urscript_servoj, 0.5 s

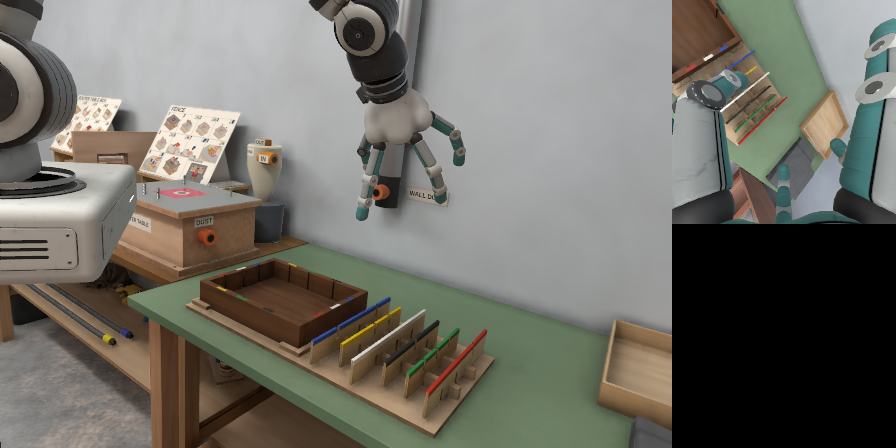R joints 2 5 125 46 25 10, 595 60 365, 52 29 -80, 61 -79 11, 131, tips 0 -74 147, 113 -36 129, 43 59 147, -43 59 147, -113 -36 129. Torso joints 779. Camera 257 -583 456, 31 92 -25, 95 -29 8
servoj([0.0315, 0.0801, 2.1813, 0.8048, 0.4348, 0.1808])
rq_move(44)
set_thumb([0.000, -0.074, 0.147])
set_index([0.113, -0.036, 0.129])
set_middle([0.043, 0.059, 0.147])
set_ring([-0.043, 0.059, 0.147])
set_little([-0.113, -0.036, 0.129])
set_torso([0.779])

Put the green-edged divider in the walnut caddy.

servoj([-0.0333, 0.4550, 1.8299, 0.2033, 0.6143, 0.7973])
rq_move(99)
set_thumb([0.000, -0.061, 0.147])
set_middle([0.030, 0.042, 0.147])
set_ring([-0.030, 0.042, 0.147])
